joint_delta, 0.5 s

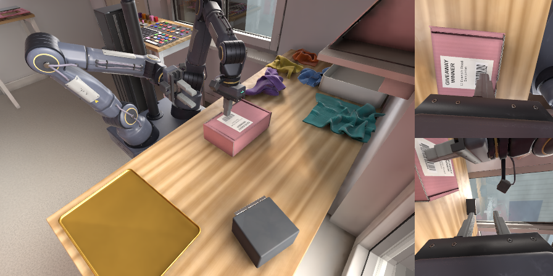R joints -110 -6 -44 135 81 -72 -160, 374 -74 201, 98 -2 -17, 17 0 99, 40. L joints -39 21 -10 89 -11 77 -59, 417 57 94, 0 -7 -100, -100 1 0, 0. Torso joints 249. Base. Camera 854 -476 606, -52 51 -68, 72 70 -3

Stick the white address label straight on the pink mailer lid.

R501505499497501504501500 L505504500519500479500501 B500500500
